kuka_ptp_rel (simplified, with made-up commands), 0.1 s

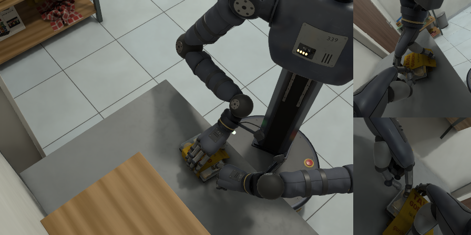R joints 1 33 -47 126 -21 -90 75, 389 -180 34, 12 -7 -99, 91 -38 14, 96, tips 16 -22 118, 21 115 119, 4 115 121, -13 115 117, -28 110 98. L joints 46 13 -68 81 78 -60 -51, 442 -94 43, -2 -10 -99, 19 98 -11, 0, tips 32 -78 94, 29 -110 121, 5 -40 64, -10 -38 59, -22 -38 55. Torso joints 779. Base. Camera 988 -32 1309, -47 -21 -86, -43 90 1

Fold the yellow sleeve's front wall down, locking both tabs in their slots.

R: PTP_REL {A1 -0.25, A2 -0.34, A3 -0.18, A4 -0.79, A5 -0.83, A6 0.25, A7 0.55}
R: SET_thumb({thumb_x 1.1, thumb_y -1.9, thumb_z -2.0})
R: SET_index({index_x 0.1, index_y 1.0, index_z -1.0})
L: GRIP(0.4)
L: SET_index({index_x -1.0, index_y 0.6, index_z -0.5})
